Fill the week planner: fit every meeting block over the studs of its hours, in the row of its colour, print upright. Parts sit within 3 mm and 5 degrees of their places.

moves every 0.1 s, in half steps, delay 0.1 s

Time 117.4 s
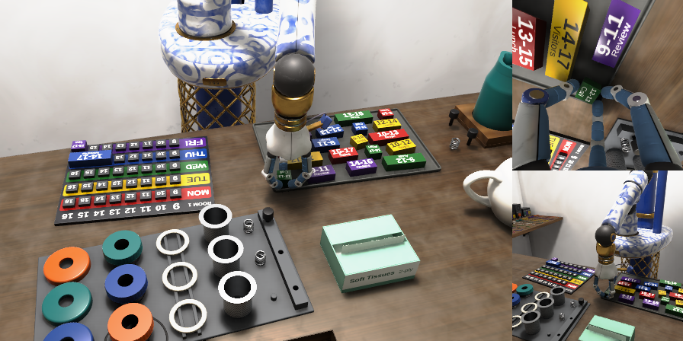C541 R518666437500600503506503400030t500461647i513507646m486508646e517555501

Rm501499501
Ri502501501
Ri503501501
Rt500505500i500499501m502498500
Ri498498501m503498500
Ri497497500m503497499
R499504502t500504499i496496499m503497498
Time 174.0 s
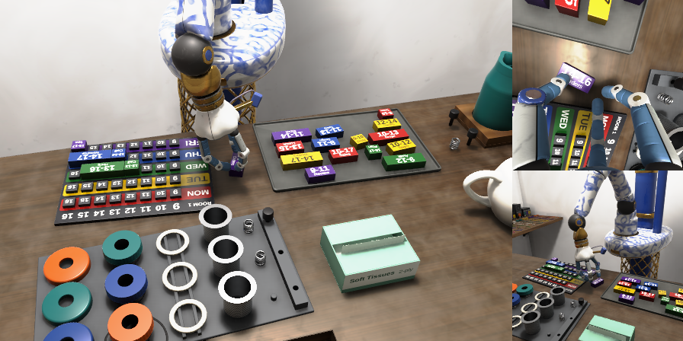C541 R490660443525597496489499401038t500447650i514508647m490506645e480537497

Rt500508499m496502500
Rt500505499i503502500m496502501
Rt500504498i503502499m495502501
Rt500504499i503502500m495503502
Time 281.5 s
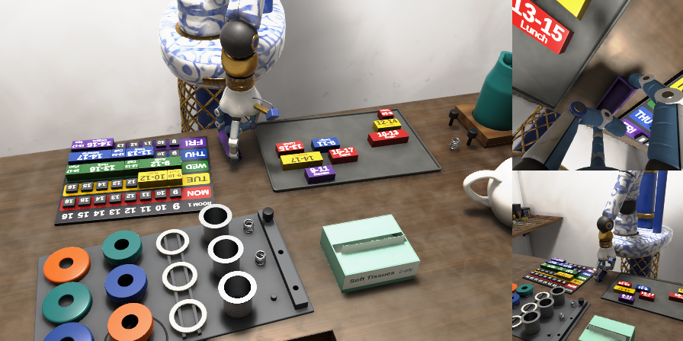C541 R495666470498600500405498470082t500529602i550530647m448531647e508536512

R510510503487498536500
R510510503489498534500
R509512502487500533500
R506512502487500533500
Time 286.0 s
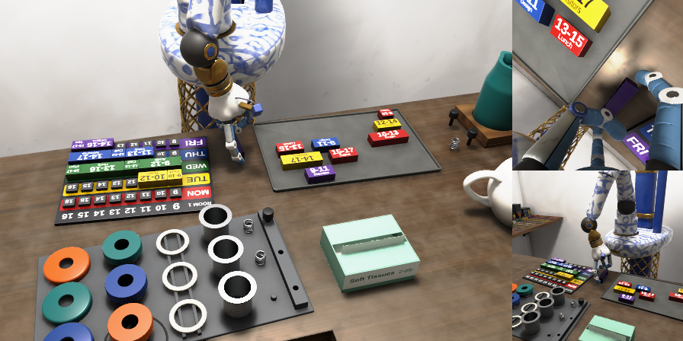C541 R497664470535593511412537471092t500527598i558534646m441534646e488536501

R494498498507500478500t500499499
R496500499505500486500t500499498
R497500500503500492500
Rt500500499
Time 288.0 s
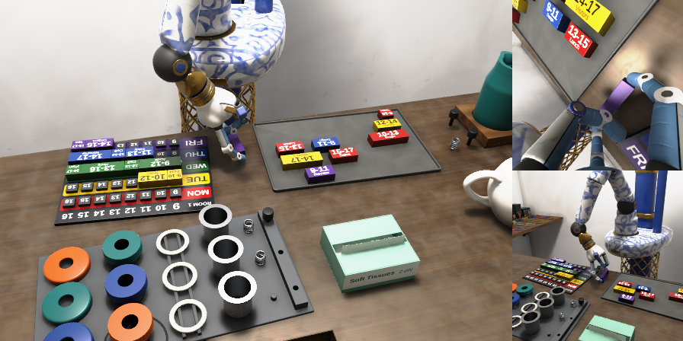C541 R495663470553583517422556474078t500526596i550527647m449528647e480540494

hold
R498498499
hold
R496498499498500506500
R493498499496500512500
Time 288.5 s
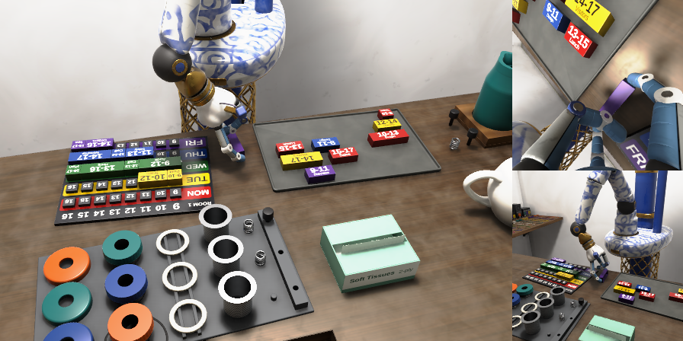C541 R495663470553583517422556474079t500527596i550528647m449529647e480540494

R494498501494500518500
R497500500492500524500
R499504502491500528500
R500506500489500530500
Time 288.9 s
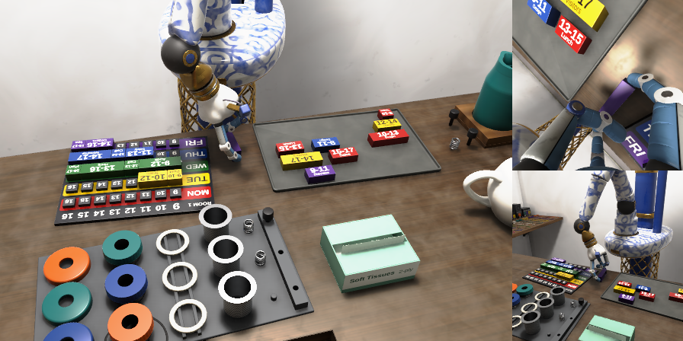C541 R494663470542590514415544472079t500527596i550528647m449529647e485537499

R503506502488500531500
R508506503487500533500
R509508505489500534500
R510508503489500534500
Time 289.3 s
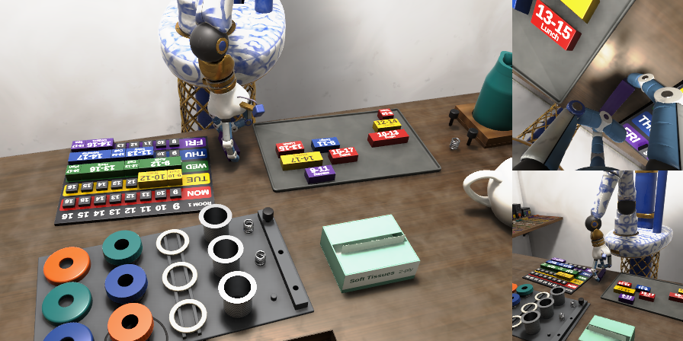C541 R494665470519598506407520469079t500526596i550528647m449529647e495534506

R512510504487500536500
R511510506487500536500
R510510503489500534500
R509512502489500534500
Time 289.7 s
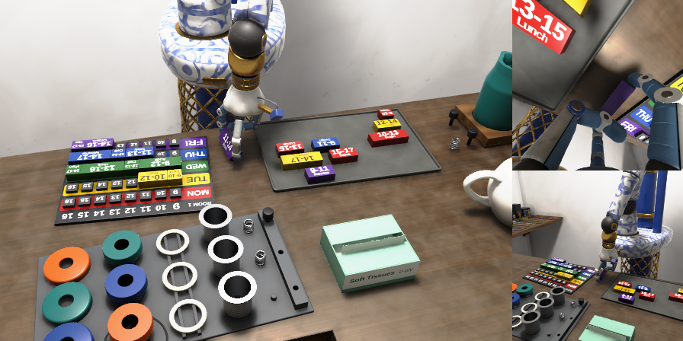C541 R495667471493600498405492469079t500527596i550528647m449529647e513537515

R508512503487500536500
R508514503487500536500
R508514503487498533500
R506512502489498530500
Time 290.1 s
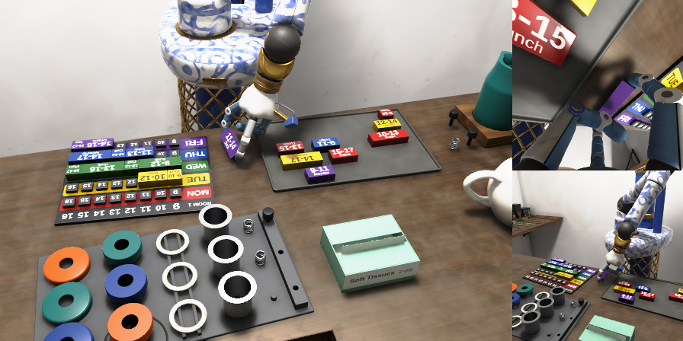C541 R497670471467594489411465471079t500526596i550528647m449529647e534550528

R504512501491500528500
R502510501492500524500
R500506500493500515500
R500504500495500509500
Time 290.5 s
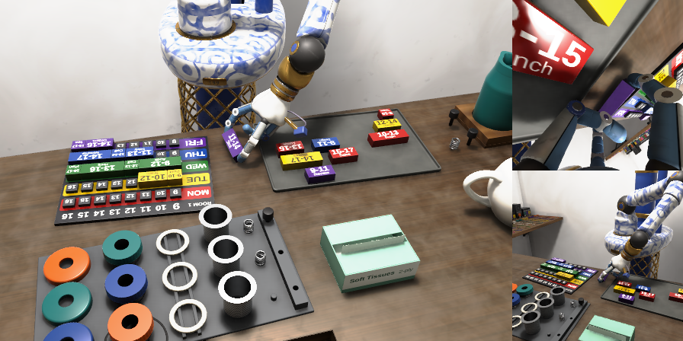C541 R497671471450585483419447474079t500527596i550528647m449529647e547566541

R499502502499500504500
hold
hold
hold
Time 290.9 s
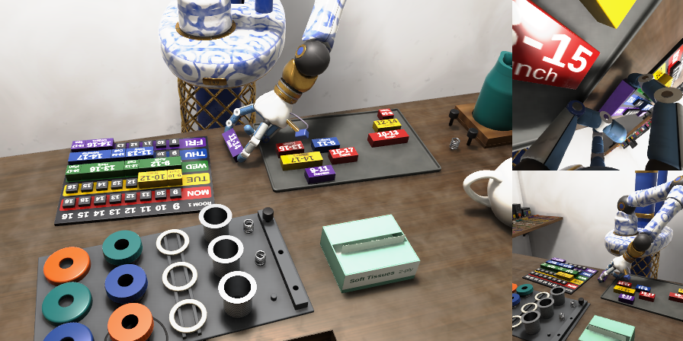C541 R497672471445581482423442475079t500526596i550528647m449529647e548569543

Rt500502505i506504500m494503500
Ri509505499m493504499
Rt500501505i509505498m491505498
Rt500500503i507504499m493504499
Ri503502500m498501500
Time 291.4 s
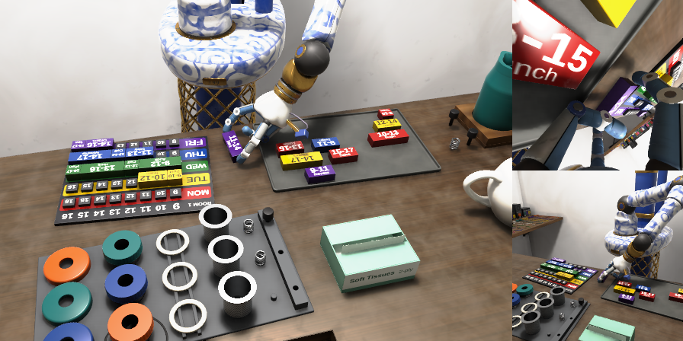C541 R497672471445581482423442475090t500528601i557533646m443533646e548569543

Ri500500501
Rt500499499m502499501
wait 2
Rt500500498
Rt500500498
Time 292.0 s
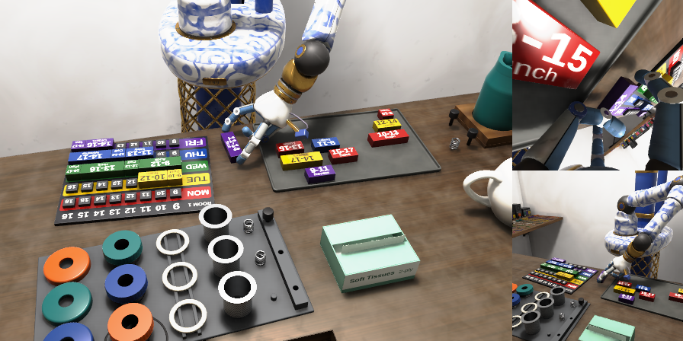C541 R497672471445581482423442475092t500527600i559534647m442534647e548569543

Rt500500497
Rt500501500
R500496500501500498500t500500499
R500492500502500494500t500499498
R498486499504500488500t500499498
R497480498506500482500t500499498
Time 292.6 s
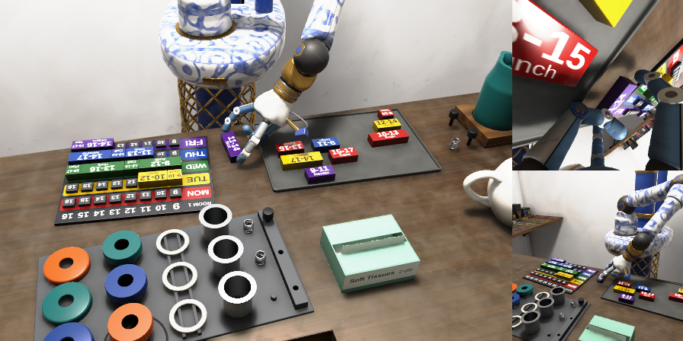C541 R497671471446583482422444474092t500527598i559534647m442534647e547567542

R494476498510500475500
R488476499511500470500
R484476495512500469500
R481478492513500467500t500500501e412426437
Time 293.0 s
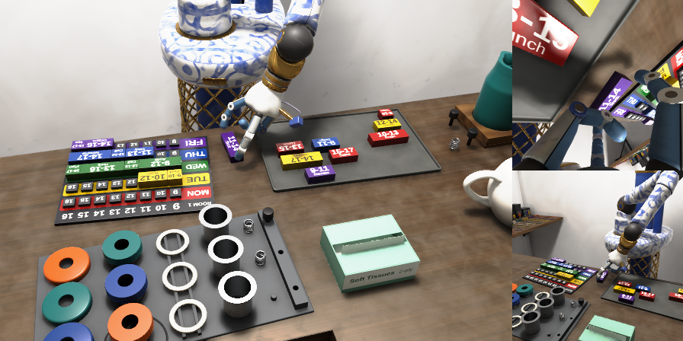C541 R496667471462592487413460471092t500526596i559534647m442534647e536551533

R478480493511500466500
R476482492511500466500
R476486492513500467500t500501501
R476488492511500470500t500501502
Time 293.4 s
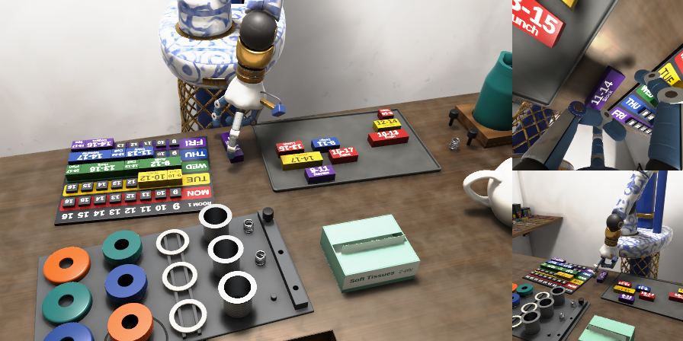C541 R492663470487599495406486469092t500526597i558534647m442534647e515536520

R482490494508500476500
R486494495508500481500
R492498497505500486500t500499498
R496500499
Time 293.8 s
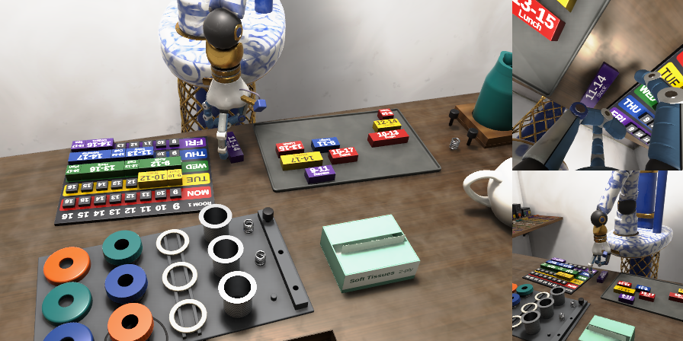C541 R488661468506600501405506468092t500527599i558534647m442534647e500532512

R497500500501500498500t500499498
hold
hold
R502500501
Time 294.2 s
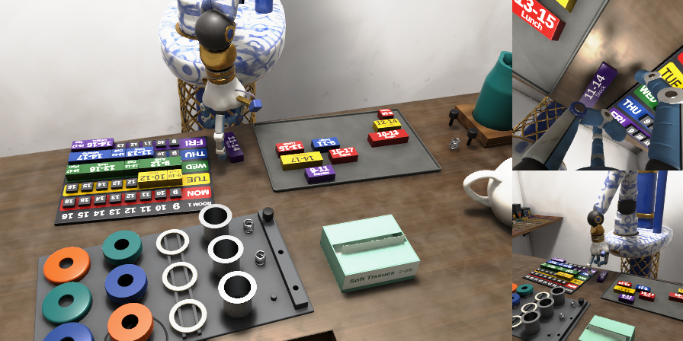C541 R488661468509600503406509468091t500526597i558534647m442534647e498532511

hold
Rt500500501
Rt500498509i493496500m507496500
Rt500492521i486492502m514492502
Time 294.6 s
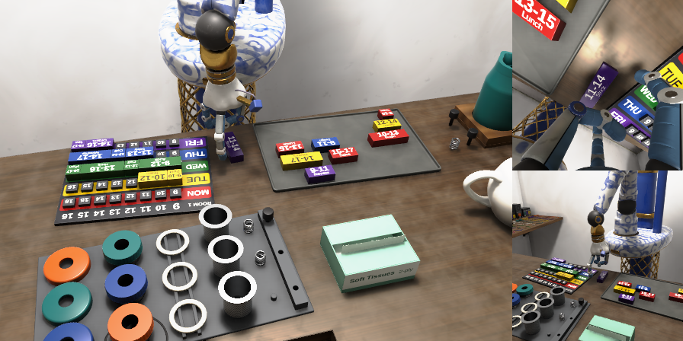C541 R488661468509600503406509468091t500526597i558534647m442534647e498532511

Rt500491520i486492501m514492501
Rt500490516i487492501m513492501
Rt500490510i488493500m513493500
Rt500492504i489494500m511494500
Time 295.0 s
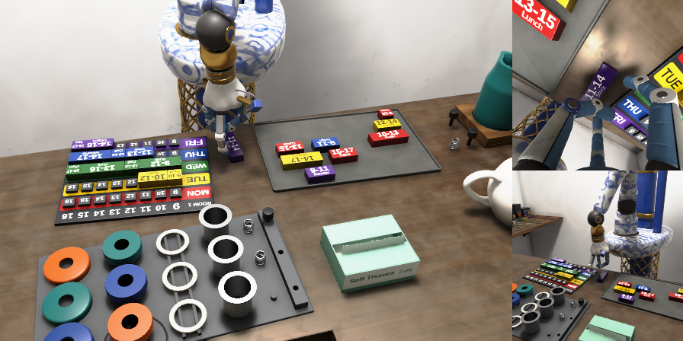C541 R488661468509600503406509468060t500516620i543524648m458524648e498532511

Rt500493503i490494500m511494500
Rt500493503i490494500m510494500
Rt500492503i490495499m510494499
Rt500492503i490495499m510494499
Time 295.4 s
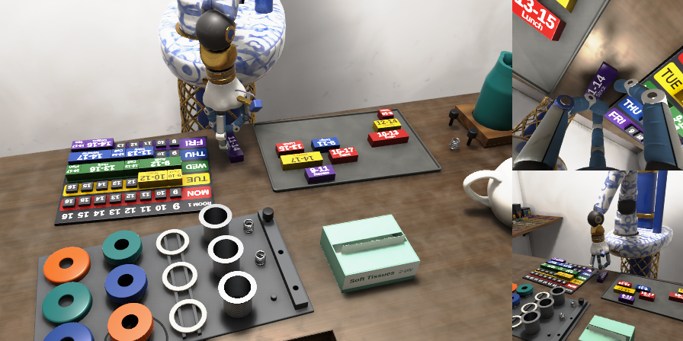C541 R488661468509600503406509468034t500506625i530517648m470517648e498532511

Rt500492504i491495499m508495499
Rt500491504
Rt500491504
Rt500491504
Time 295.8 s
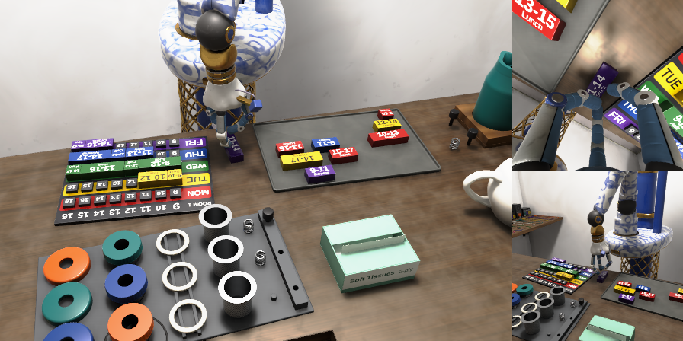C541 R488661468509600503406509468018t500497629i521512647m479512647e498532511

Rt500490504
Rt500486507
Rt500480511
Rt500485508
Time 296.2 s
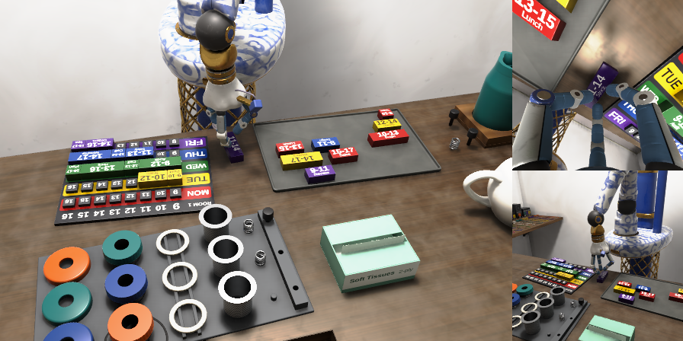C541 R488661468509600503406509468027t500482637i520512647m480511647e498532511

R498500499t500489506
R491506498500502500500t500492504
R485514496
R488520496
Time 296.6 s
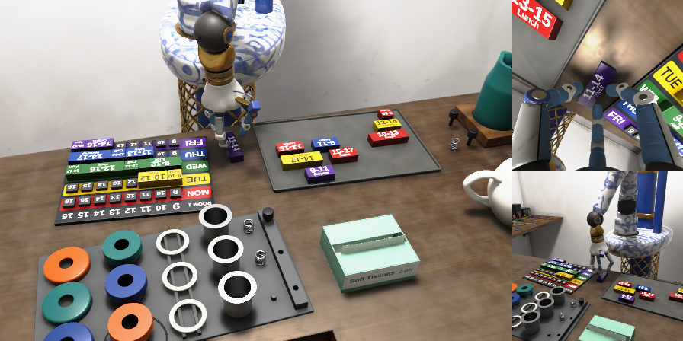C541 R487661468509600503405509469037t500467645i520512647m480511647e498532510

R494520498
R500518500
R500514500
R500508500
